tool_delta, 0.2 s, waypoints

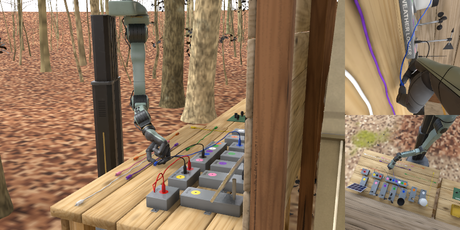R -87 606 1621, -22 71 -67, 94 -2 -33, 0, tips 22 43 129, 25 70 131, 8 54 76, -14 52 67. Base. Camera 625, 0 23 97, 100 2 0

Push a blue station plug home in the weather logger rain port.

R505500506499500499501t501509496i501491496m500500499r500499500 B500500500
